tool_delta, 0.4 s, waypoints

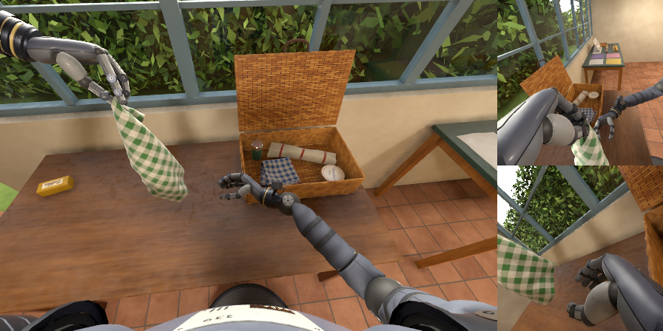R -88 554 330, -96 17 -20, -21 -1 98, 36, tips 15 22 124, 21 73 125, 4 72 125, -12 73 121, -28 75 109. L -266 218 341, 43 85 -32, -79 18 -59, 0, tips 15 -40 126, 22 -53 126, 4 -53 127, -12 -47 122, -28 -49 109. Base. Head 0 52. Camera 765, 0 79 62, 100 0 0

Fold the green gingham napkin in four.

R491499504500503501499t500500500i500500500m500500500r500500500l500500500 L500500498497499504500t502476490i498515494m501508496r500500500l500500500 B500500500
